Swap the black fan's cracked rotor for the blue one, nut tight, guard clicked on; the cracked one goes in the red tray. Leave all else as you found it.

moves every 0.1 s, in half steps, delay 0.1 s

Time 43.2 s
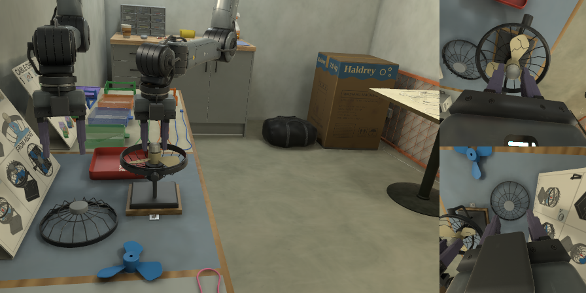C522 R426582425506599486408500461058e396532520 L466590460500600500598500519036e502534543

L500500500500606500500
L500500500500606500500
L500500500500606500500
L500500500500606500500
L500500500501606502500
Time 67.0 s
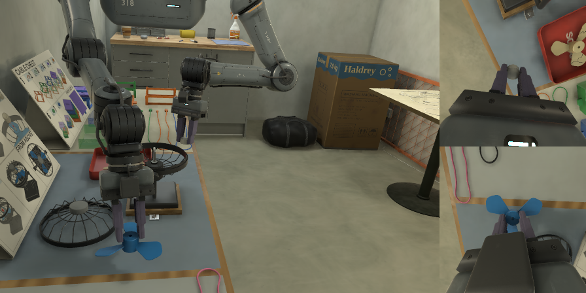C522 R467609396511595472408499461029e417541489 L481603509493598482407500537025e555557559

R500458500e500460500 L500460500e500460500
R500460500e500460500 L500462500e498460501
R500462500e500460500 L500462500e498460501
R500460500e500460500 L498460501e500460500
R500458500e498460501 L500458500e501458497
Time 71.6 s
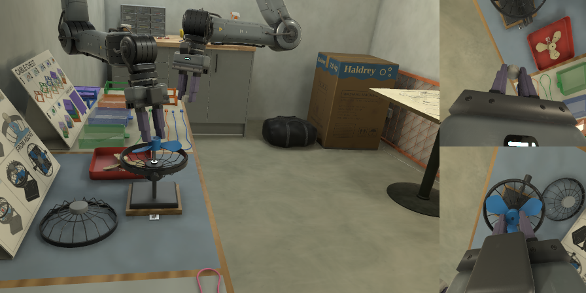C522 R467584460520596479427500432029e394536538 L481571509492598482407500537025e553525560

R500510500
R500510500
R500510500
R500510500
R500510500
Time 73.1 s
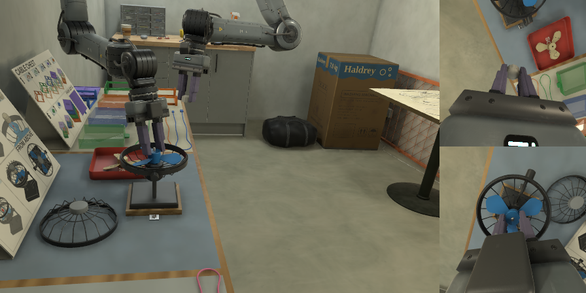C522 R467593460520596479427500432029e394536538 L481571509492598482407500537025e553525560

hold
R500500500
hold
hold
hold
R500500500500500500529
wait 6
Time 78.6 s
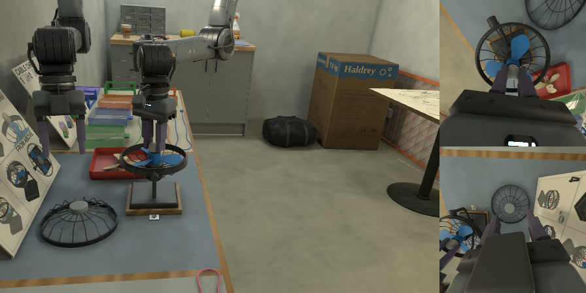C522 R426582425509598480408500461058e396533523 L467590460500600500413500549025e500533537

L500502500500608500500
L501502502500608500500
L501502502500608500500
L501502502500606500500
L501502502500606500500
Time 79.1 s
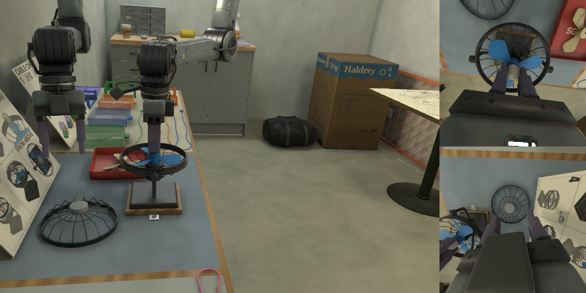C522 R426582425509598480408500461058e396533523 L467590460500600500496500600025e502534541

L501502502500608500500
L501502502500608500500
L501502502500606500500
L501502502500606500500
L501502502500606500500
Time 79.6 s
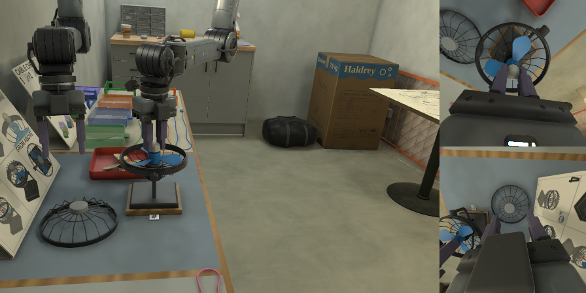C522 R426582425509598480408500461058e396533523 L467590460500600500583500556025e502534543

L501502502500606500500
L501502502500606500500
L501502502500606500500
L500502500500606500500
L500502500500606500500
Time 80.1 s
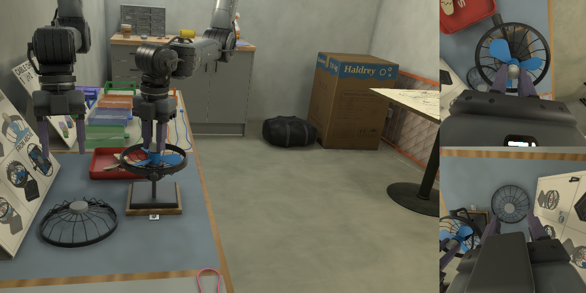C522 R426582425509598480408500461058e396533523 L466590460500600500591500459025e501534543

L500502500500606500500
L502502499500606500500
L502502499500608500500
L502502499500606500500
L502502499500606500500e493490468
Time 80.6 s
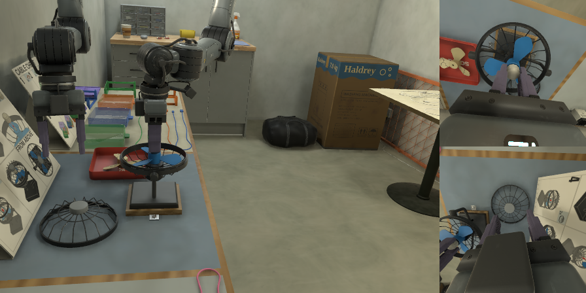C522 R425582425509598480408500461058e396533523 L466590460500600500513500401025e499533539

L502502499500606500500
L500502500500606500500e500494487
L500502500500606500500e504498498
L500502500500606500500e503500501
L500502500500606500500e502500499
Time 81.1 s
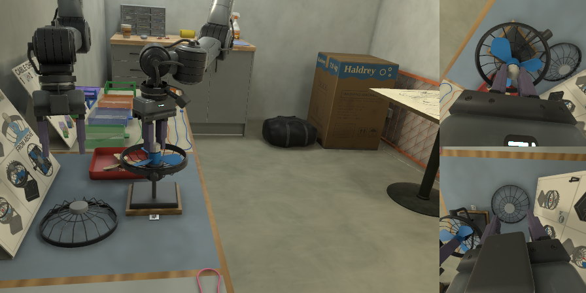C522 R426582425509598480408500461058e396533523 L467590460500600500423500436025e498531534

L500502500500606500500e502500499
L500502500500606500500e503500501
L500502500498598501500e504502503
L500502500500562500500
L500500500500522500500
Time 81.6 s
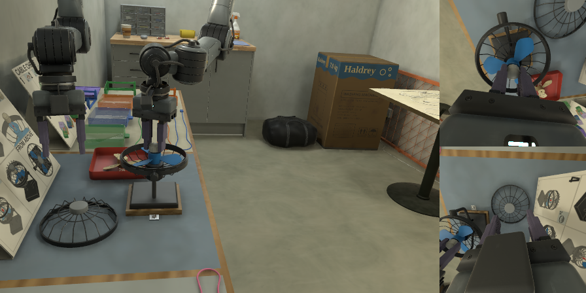C522 R426582425509598480408500461058e396533523 L467590460500600500405500530025e498531534

hold
hold
L500502500500498500511
hold
hold
hold
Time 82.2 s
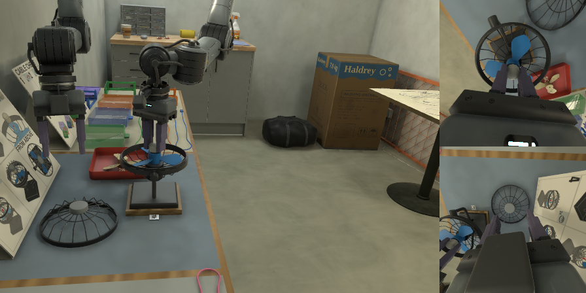C522 R426582425509598480408500461058e396533523 L467590460500600500408500539025e498531533

hold
L499498498
L499498498500474500500
L500498500500430500500
L499500503500400500500
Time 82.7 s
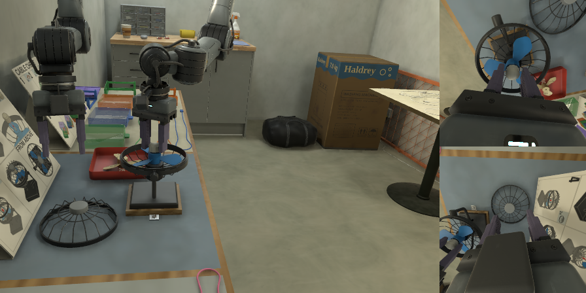C522 R426582425509598480408500461058e396533523 L467590460500600500403500524036e498531534

L498500501500392500500
L500500500500392500500
L502500499499392498500
L500500500499390498500
L500500500500390500500
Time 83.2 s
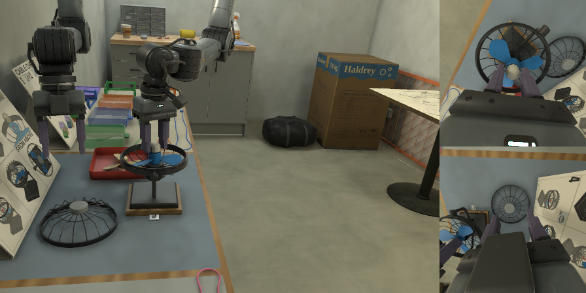C522 R426582425509598480408500461058e396533523 L467590460500600501422500437036e499533540

L500500500498392501500
L500500500500392500500
L500500500500390500500
L500500500500390500500
L500500500500392500500
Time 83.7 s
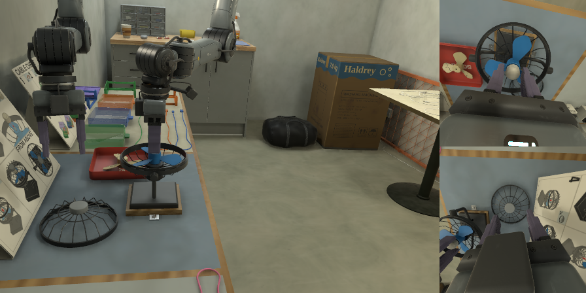C522 R426582425509598480408500461058e396533523 L466590460499600500526500403036e501534543

L500500500500392500500
L500500500501390497500
L500498500502390499500
L502498499500392500500
L500500500500392500500
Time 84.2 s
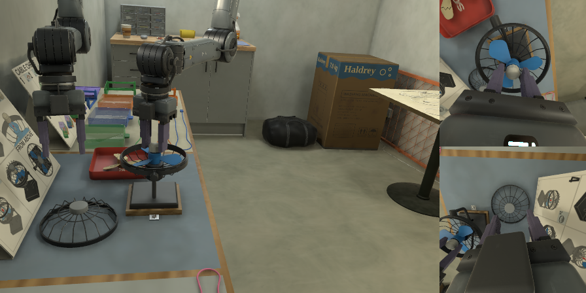C522 R426582425509598480408500461058e396533523 L467590460500600500596501474036e502535543

L500502500500390500500
L498500501500390500500
L500498500500392500500e493492477
L500500500500392500500
L499500498502390499500
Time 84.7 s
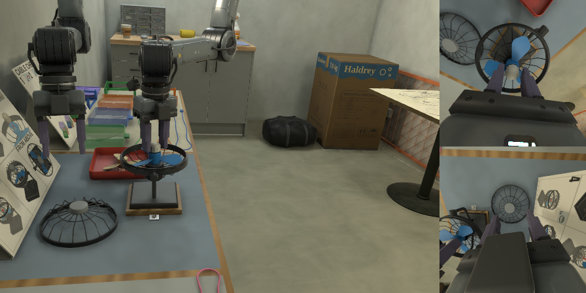C522 R426582425509598480408500461058e396533523 L467590460499600500571501570036e501534540

L500500500502392499500
L500500500500392500500
L500500500500390500500e491494486
L500500500502390499500e501498493
L500498500502392499500e503498496
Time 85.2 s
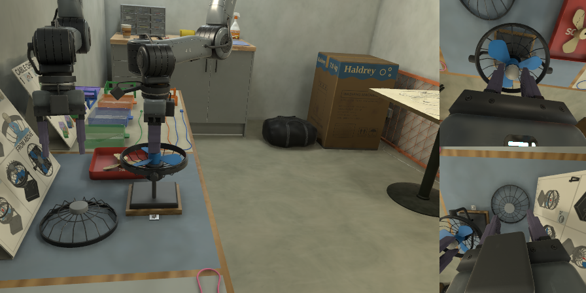C522 R425582425509598480408500461058e396533523 L466590460499600500475500597036e498532534

L502500499500390500500e502498499
R500500500 L500500500500390500500e501500502
L498500501500416500500
L500500500500460500500e503500501
hold
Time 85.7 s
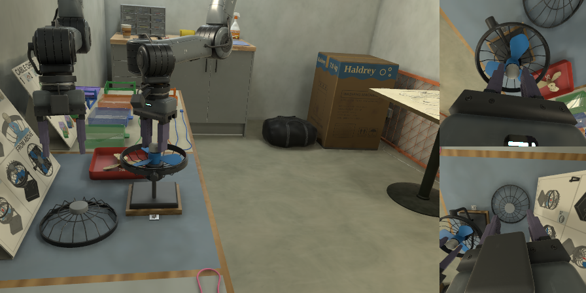C522 R426582425509598480408500461058e396533523 L467590460500600500410500544036e498531534

hold
hold
L500500500500500500463
L500500500
hold
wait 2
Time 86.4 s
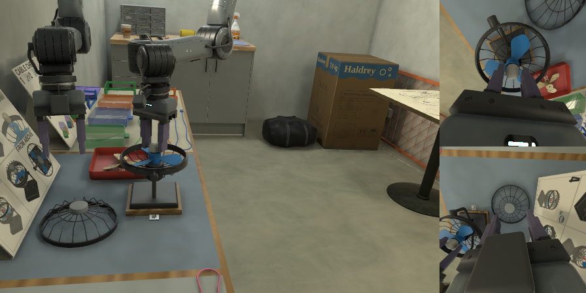C522 R426582425509598480408500461058e396533523 L467590460499600500408499540036e498532534

hold
hold
hold
L500500500500526500500
L500500500500570500500
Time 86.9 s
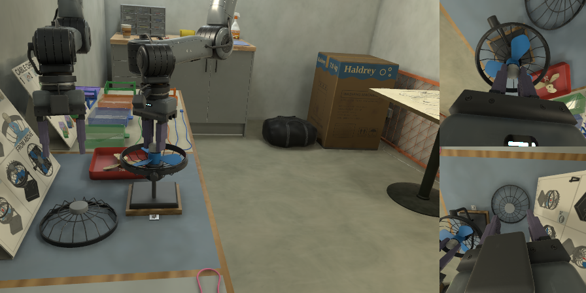C522 R426582425509598480408500461058e396533523 L467590460500600500409500542025e498532534

L500500500500600500500
L500500500500608500500
L500500500500608500500
L500500500500610500500
L500500500498610501500
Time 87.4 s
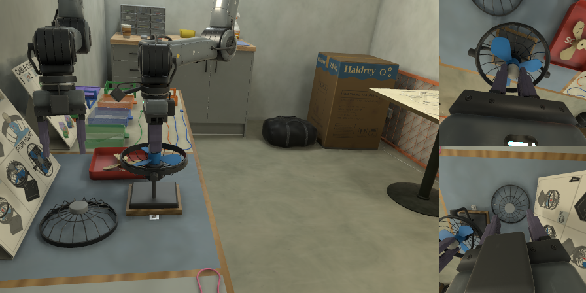C522 R426582425509598480408500461058e396533523 L467590460500600500481500598025e501533538

L500500500498610501500
L500500500500608500500
L500500500500608500500
L500500500500610500500
L500500500500610500500
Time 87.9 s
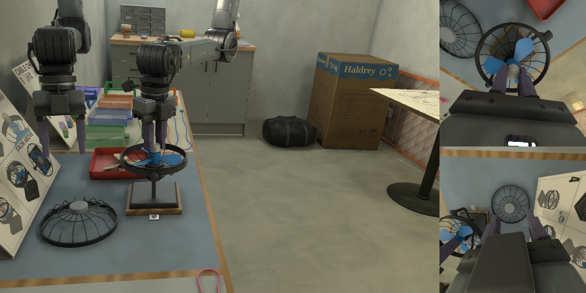C522 R426582425509598480408500461058e396533523 L467590460500600500576500565025e502534542

L500500500500608500500
L501500502500608500500
L501500502500610500500
L500500500500610500500
L500500500501608502500
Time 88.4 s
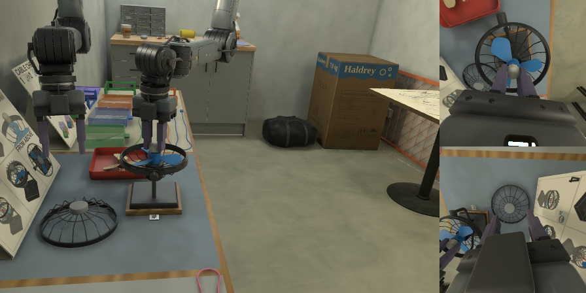C522 R426582425509598480408500461058e396533523 L467590460500600500594500467025e502535543

L500500500500608500500
L500500500500610500500
L500500500500610500500
L500500500500610500500
L500500500500608500500
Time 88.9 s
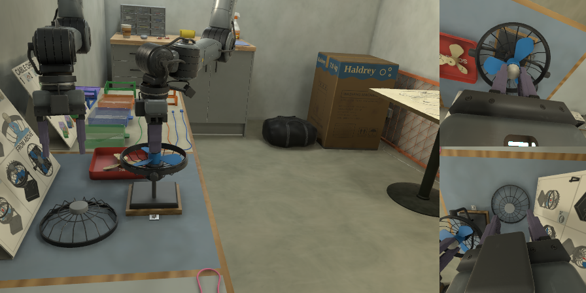C522 R426582425509598480408500461058e396533523 L466590460500600500519500402025e500534541

L500500500500608500500
L500500500500608500500
L500500500500610500500
L500500500500610500500
L500500500500610500500e499492485
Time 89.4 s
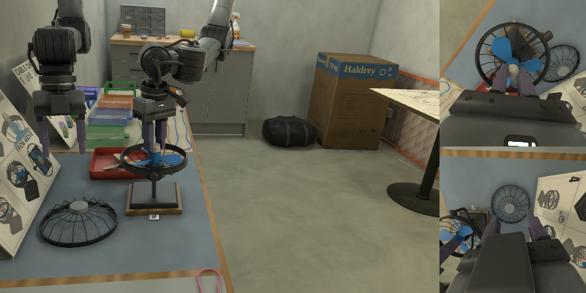C522 R426582425509598480408500461058e396533523 L467590460500600500425500434025e498532536

L500500500500608500500e501498497
L500500500500608500500e501500502
L500500500500610500500e499502503
L500500500500586500500
L500500500500540500500
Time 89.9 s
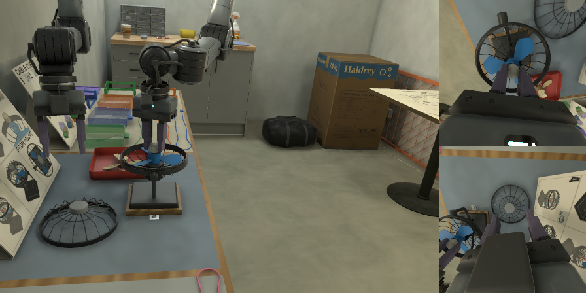C522 R426582425509598480408500461058e396533523 L467590460500600500404500529025e498531534

L500500500500510500500
hold
hold
L500500500500500500511
hold
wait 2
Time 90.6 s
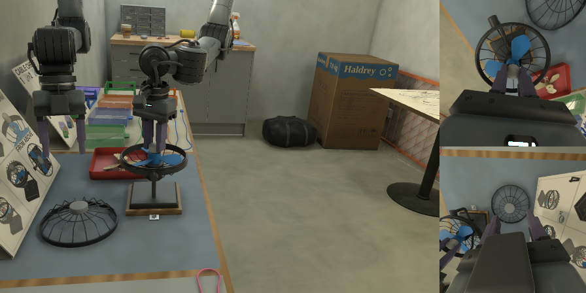C522 R426582425509598480408500461058e396533523 L467590460500600500408500539025e498531533

hold
hold
L500500500500474500500
L500500500500430500500
L500500500500400500500
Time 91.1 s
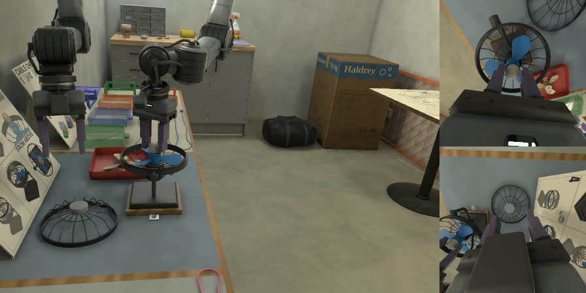C522 R426582425509598480408500461058e396533523 L467590460500600500405500532036e498531533

L500500500500392500500
L500500500500390500500
L500500500500390500500
L500500500500392500500
L500500500499392498500
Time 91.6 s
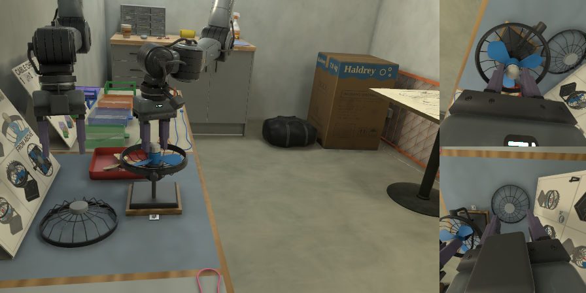C522 R426582425509598480408500461058e396533523 L467590460500600500422500437036e499533540

L500498500499390498500
L500500500500390500500
L501500502500392500500
L500500500500392500500
L500500500500390500500
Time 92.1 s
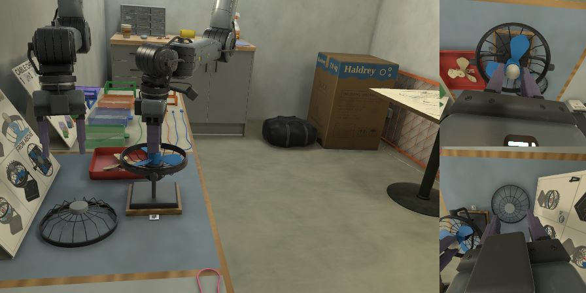C522 R426582425509598480408500461058e396533523 L467590460500600500515500401036e501534543

L500500500500390500500
L500500500500390500500
L500500500500392500500
L500500500500392500500
L500500500502392499500
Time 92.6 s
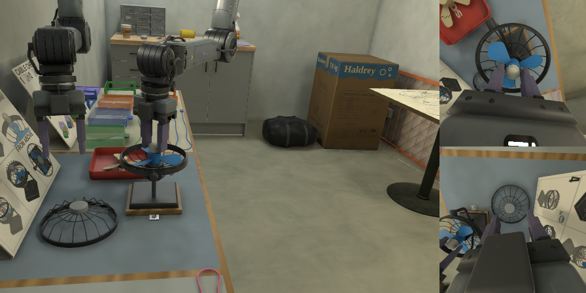C522 R426582425509598480408500461058e396533523 L467590460499600500593501464036e502535543

L500500500502392499500
L499500498500390500500
L500500500499390498500
L500498500500392500500e491492476
L500500500500392500500
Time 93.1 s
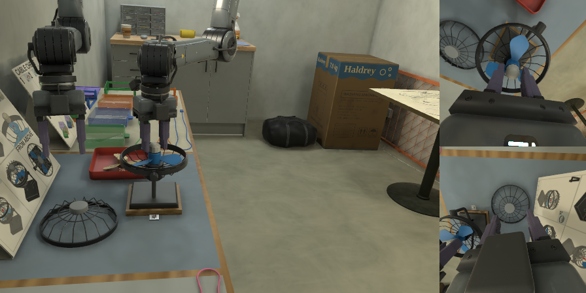C522 R426582425509598480408500461058e396533523 L467590460499600500584501554036e502534540

L499500498500390500500
L500500500502390499500
L500498500502392499500e491492482
L500500500500392500500e497498493
L500500500500392500500e498498496
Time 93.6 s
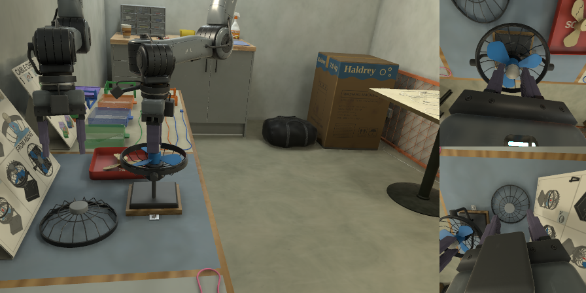C522 R426582425509598480408500461058e396533523 L466590460500600500496500600036e498531534

L500500500502390499500e501500497
L500500500500390500500e503500501
L500500500500416500500e501500502
L500500500500460500500
hold
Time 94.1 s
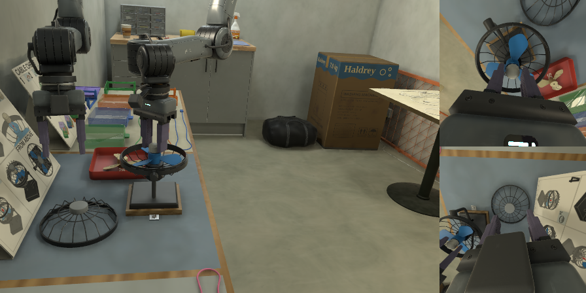C522 R426582425509598480408500461058e396533523 L467590460500600500413500549036e498531534

L500500500500498500500
hold
hold
L500500500500502500463
hold
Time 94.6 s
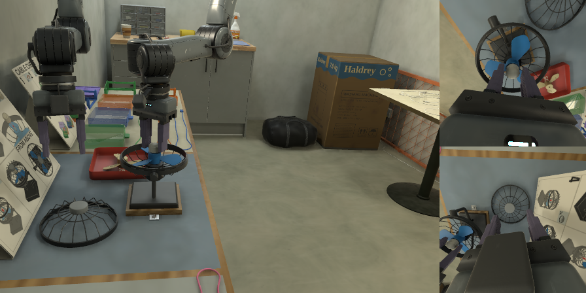C522 R426582425509598480408500461058e396533523 L467590460500600500408500540036e498531534

hold
hold
hold
hold
L500500500500522500500
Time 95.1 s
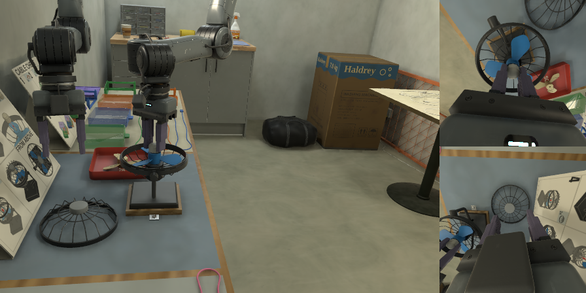C522 R426582425509598480408500461058e396533523 L467590460500600500408500540026e498531534

L500500500500564500500
L500500500500594500500
L500500500500602500500
L500500500500602500500
L500500500500604500500
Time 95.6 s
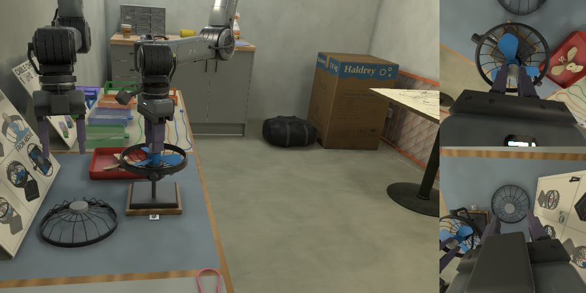C522 R426582425509598480408500461058e396533523 L467590460500600500448500585025e500533537

L500500500500604500500
L500500500500602500500
L500500500500602500500
L500500500500602500500
L500500500500602500500
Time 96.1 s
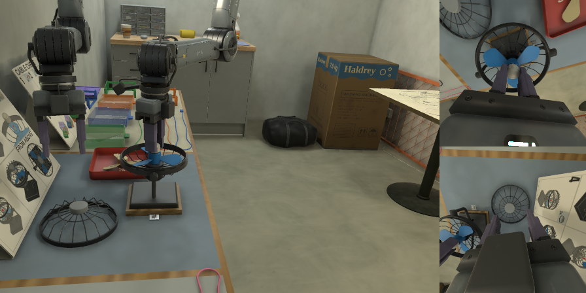C522 R426582425509598480408500461058e396533523 L467590460500600500542500591025e502534541

L500500500500602500500
L500500500500602500500
L500500500500602500500
L500500500500602500500
L500500500500602500500
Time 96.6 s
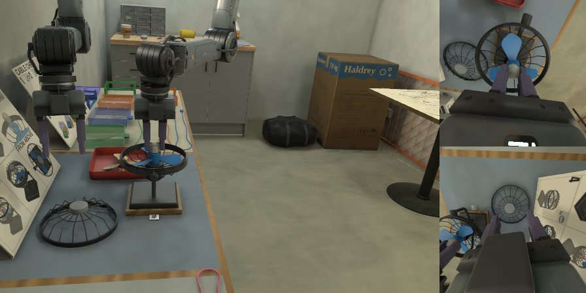C522 R426582425509598480408500461058e396533523 L467590460500600500599500515025e502534543

L500500500500602500500
L500500500500602500500
L500500500500604500500
L500500500500602500500
L500500500500602500500
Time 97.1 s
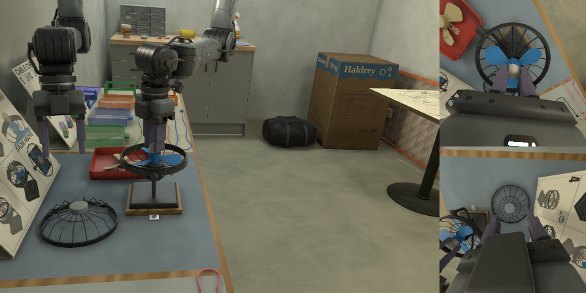C522 R426582425509598480408500461058e396533523 L467590460500600500567500426025e501534542

L500500500500602500500
L500500500500602500500
L500500500500602500500
L500500500500604500500
L500500500500602500500
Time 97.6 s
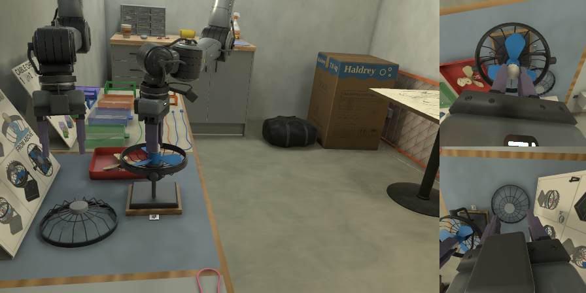C522 R426582425509598480408500461058e396533523 L467590460500600500486500401025e499533539

L500500500500602500500
L500500500500602500500e498494481
L500500500500602500500e498496492
L500500500500602500500e501500497
L500500500500602500500e500500500
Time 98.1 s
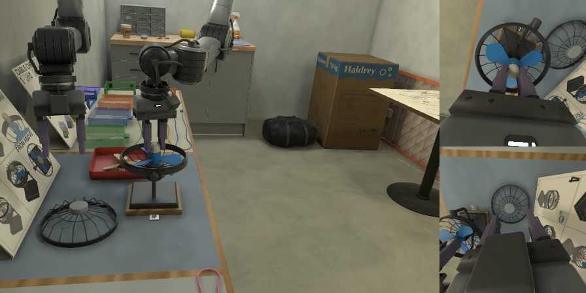C522 R426582425509598480408500461058e396533523 L467590460500600500410500456025e498531534

L500500500500602500500e501500502
L500500500500580500500
L500500500500538500500
hold
hold
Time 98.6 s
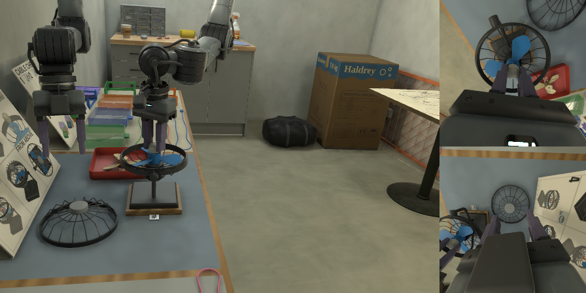C522 R426582425509598480408500461058e396533523 L467590460500600500408500538025e498531533

L500500500500500500511
hold
hold
hold
hold
hold
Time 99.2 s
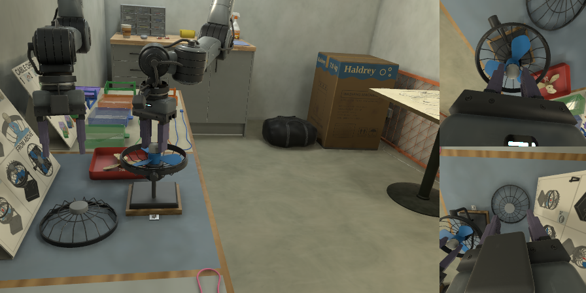C522 R426582425509598480408500461058e396533523 L467590460500600500408500539036e498531533

L500500500500492500500
L500500500500454500500
L500500500500412500500
L501500502500394500500
L500500500500392500500
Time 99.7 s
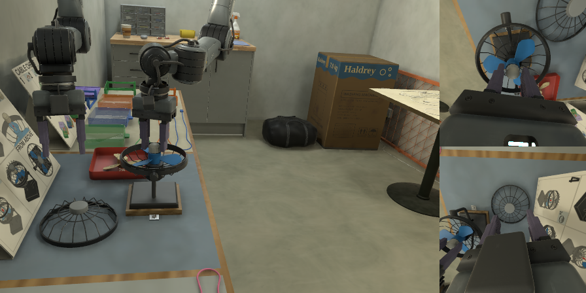C522 R426582425509598480408500461058e396533523 L467590460500600500400500505036e499532535

L500500500500390500500
L500500500500390500500
L500500500500392500500
L500500500499392498500
L500500500499390498500
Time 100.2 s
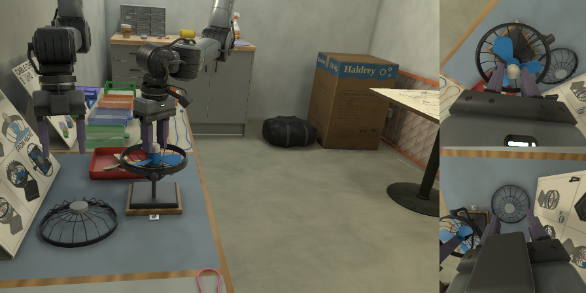C522 R426582425509598480408500461058e396533523 L467590460499600501445500416036e500534541

L500500500500390500500
L500500500500392500500
L500500500499392498500
L500500500499392498500
L500500500500390500500
